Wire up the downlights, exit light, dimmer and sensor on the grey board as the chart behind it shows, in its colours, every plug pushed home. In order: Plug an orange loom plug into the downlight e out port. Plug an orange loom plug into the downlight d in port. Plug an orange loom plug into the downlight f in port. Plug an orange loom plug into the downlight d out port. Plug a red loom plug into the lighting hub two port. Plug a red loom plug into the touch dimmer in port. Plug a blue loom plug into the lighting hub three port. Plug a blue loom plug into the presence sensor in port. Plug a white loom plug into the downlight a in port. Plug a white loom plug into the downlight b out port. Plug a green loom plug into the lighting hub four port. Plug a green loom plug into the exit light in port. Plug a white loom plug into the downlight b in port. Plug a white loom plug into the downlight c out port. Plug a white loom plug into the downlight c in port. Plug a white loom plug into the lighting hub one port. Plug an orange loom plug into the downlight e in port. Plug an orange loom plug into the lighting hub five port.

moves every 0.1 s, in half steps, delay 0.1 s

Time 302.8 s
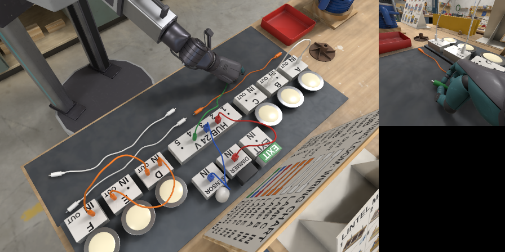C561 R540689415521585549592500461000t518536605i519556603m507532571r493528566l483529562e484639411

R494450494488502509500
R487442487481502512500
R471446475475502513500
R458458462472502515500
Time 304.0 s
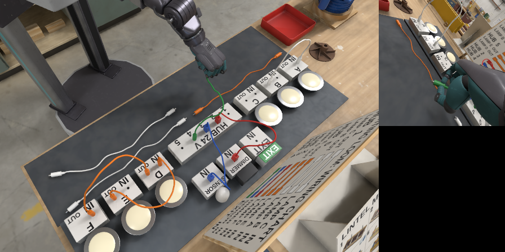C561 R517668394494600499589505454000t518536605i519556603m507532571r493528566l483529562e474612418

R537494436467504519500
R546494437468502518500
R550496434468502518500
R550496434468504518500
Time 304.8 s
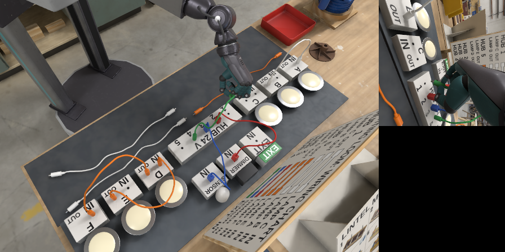C561 R532664363466582454585505447000t518536605i519556603m507532571r493528566l483529562e502615411

R550500434465504518500
R548502433467504520500
R548506433468502518500
R546514437471502517500
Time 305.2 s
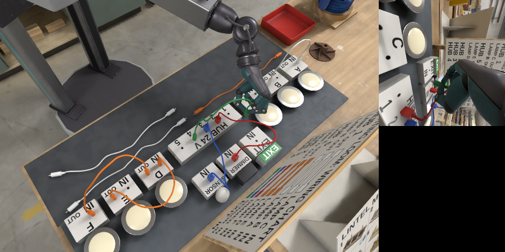C561 R542662349455564438582503443000t518536605i519556603m507532571r493528566l483529562e519622405

R538528450475502513500
R528536463482500510500
R515536479489500507500
R507528488
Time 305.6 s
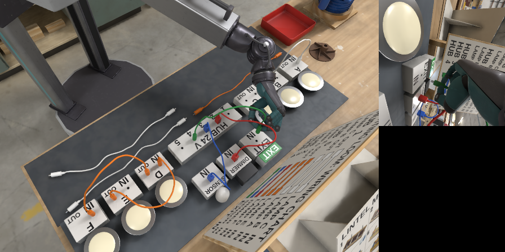C561 R549666337448547429581501442000t518536605i519556603m507532571r493528566l483529562e530633399

R503516495497500501500
R501508498
hold
hold
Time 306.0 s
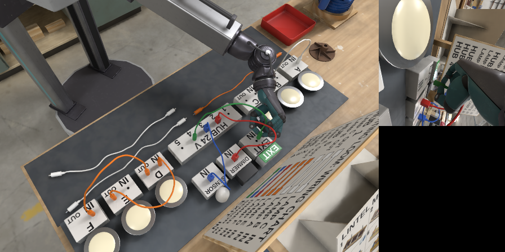C561 R550670336447544428581501441000t518536605i519556603m507532571r493528566l483529562e532638398

hold
R500506500500498500500
R502512501498498499500
R501512503
R501508503497500501500
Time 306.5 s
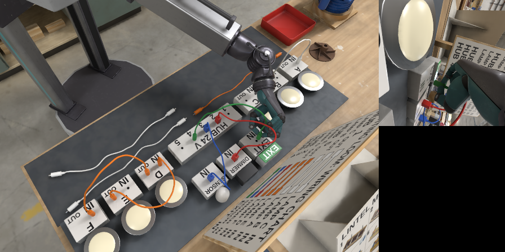C561 R551671336448544427582500442000t518536605i519556603m507532571r493528566l483529562e532639399

R500506500
R501506498500500500500
R499506497
R498506499
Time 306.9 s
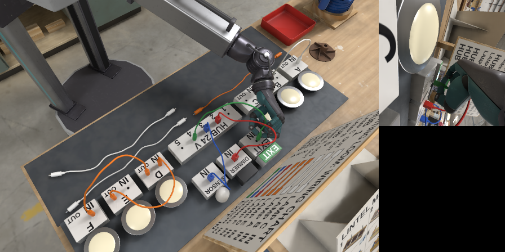C561 R551673337448543426582500442000t518536605i519556603m507532571r493528566l483529562e532641399

R498506499
R500506500
R501506498
hold
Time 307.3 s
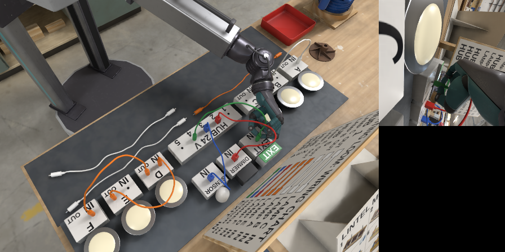C561 R551674337448543426582500442000t518536605i519556603m507532571r493528566l483529562e532642399

hold
Rt501504497i501495497m499504516r499503512l499503509
R499508497t502512493i502491495m500503513r499502509l500503506
R498512496t503519487i504485489m500501505r499501502l501502501
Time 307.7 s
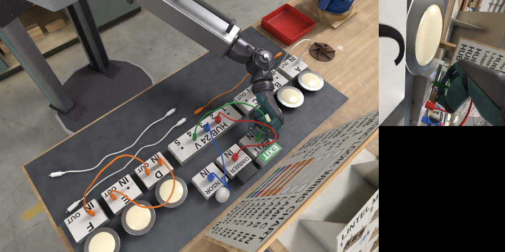C561 R551674337448543426582500442000t517536605i519557603m507533575r492529569l482529564e532642399

R498514496t503521485i503482487m500499496r500499496l502500496
R498514496
R498514496m500499496r500499496l502500496
R498516496m500499496r500499496l501500496
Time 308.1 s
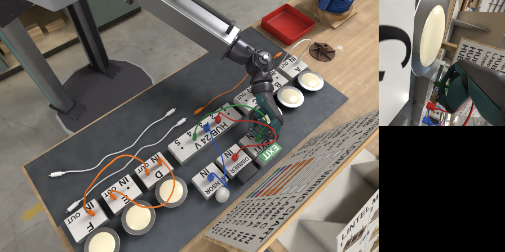C561 R551675336448543426582499442000t516537604i520557603m507534579r492529571l482531565e532643399

R497516498m500499496r500499496l501500496
R497514498m500499496r500499496l501500496
Rm500499496r500500496
R498514496
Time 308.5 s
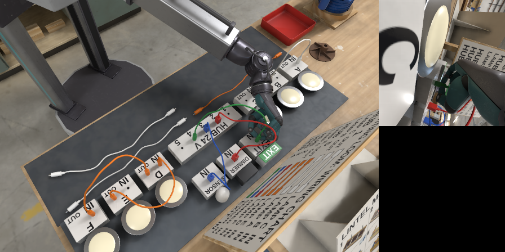C561 R550676336448543426582499442000t516537604i520557603m507532574r492528567l483531559e532644399

Rm500500497l501500499
hold
Rr499501498
hold
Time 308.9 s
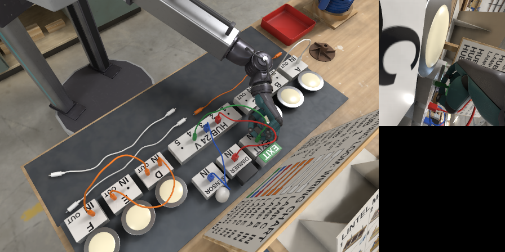C561 R550676336448543426582499442000t515537604i520557603m507532570r493528564l483531557e532644399

hold
R499502497t505518488i503485489m500501501r499500500l500500501
Rt503508494i501494496m500501507r499501504l500500502
Rt501496499i498507501m500503514r500501506l500501508
R498504499t501491501i498512503m500502509r500502512l500502512
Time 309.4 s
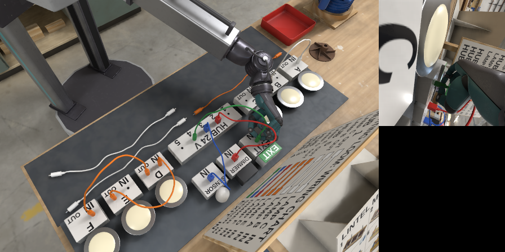C561 R550676336448543426582499442000t516537604i519557602m507533574r492529567l482531558e532644399

Rt501491501i498512503
Rt502492502i499507502m500501503l500501506
Rt501497499i500502500r499501502
R503494502i500499500m500501503l500500502
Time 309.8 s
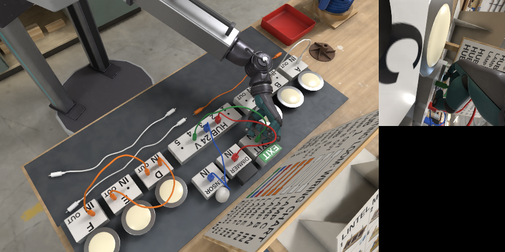C561 R550676336448543426582500442011t518527605i517569605m507535583r492531577l482532569e532644399

R510482514t500501499m499501503
R514470530
R511458551
R497454566
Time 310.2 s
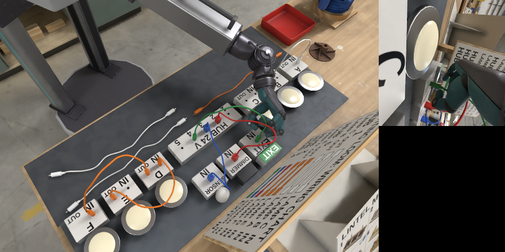C561 R552673340448543426582500442010t518527604i518569605m506536586r491531578l482532570e533641402

R470464575
R449476579
R437482579
R434486577
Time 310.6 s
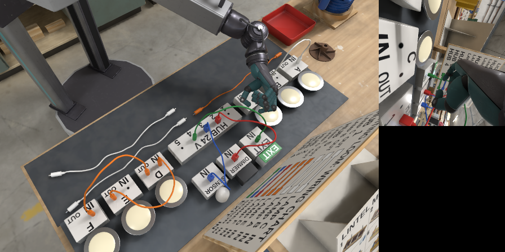C561 R545664358448543426582499443010t518527604i518568605m506536586r491532578l482532570e527634416

R435486575
R435486575
R436486578
R436488573
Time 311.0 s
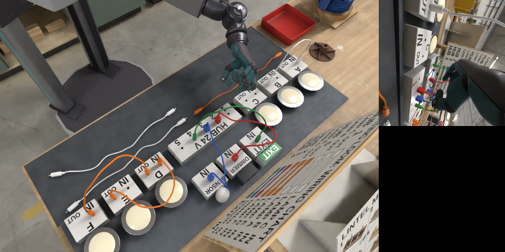C561 R531661375449543426582499443010t518527604i518568605m506536586r491532578l482532570e513630432

R445490562
R454490552
R466492540
R477496526
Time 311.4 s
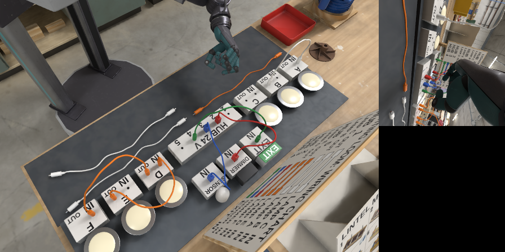C561 R520658388449543426582499443010t518527604i518568605m506536586r491532578l482532570e500627445

hold
R497500501
hold
hold
B500502500
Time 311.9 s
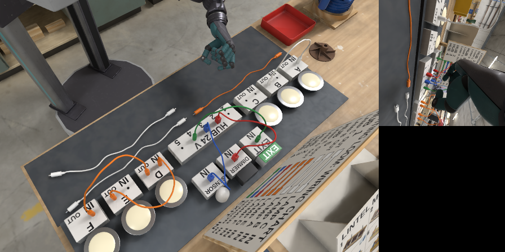C561 R518658391448543426582499442010t518527604i518568605m506536586r491532578l482532570e497626448

B502510500
B505524500
B507538500
B509549501
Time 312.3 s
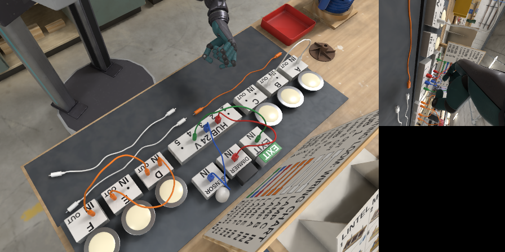C561 R519658392448543426582499442010t518527604i518568605m506536586r491532578l482532570e501626452

B511556501
B511556500
B510553500
B508545500
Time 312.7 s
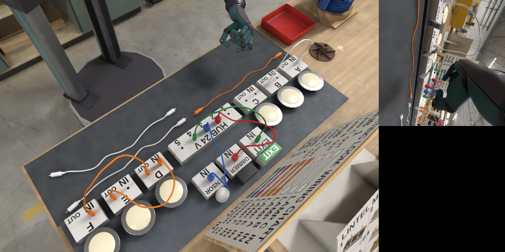C561 R536658413448543426582500442010t518527604i518568605m506536586r491532578l482532570e515626470

B506534500
B504519500
hold
hold
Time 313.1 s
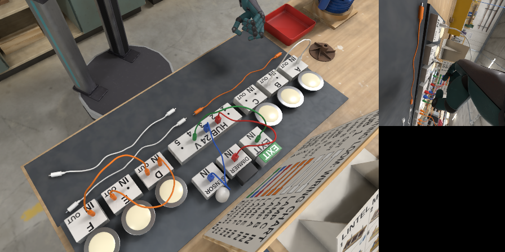C561 R546658424448543426582500442010t518527604i518568605m506536586r491532578l482532570e525626481

hold
hold
hold
hold
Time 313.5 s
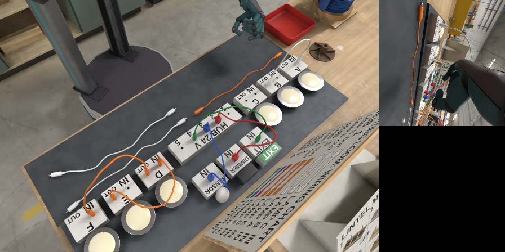C561 R546658424448543426582500442010t518527604i518568605m506536586r491532578l482532570e525626481

hold
R490500489506500494500i500499500
R479502477512502488500t500503499i501496499m500500499r500499498l501500499
R467504466519504484500t500501500i500499500m500501501r500500499l500501500
